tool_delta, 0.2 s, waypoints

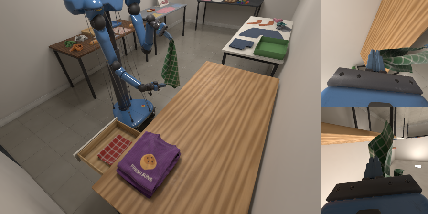R 5 912 1275, 89 19 43, -45 8 89, 2. L 63 507 1361, 71 53 -46, -57 82 6, 2. Base. Camera 1798, -3 68 73, 100 4 0

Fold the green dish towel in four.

R496485476502509493498 L491500503498500513498 B500500500
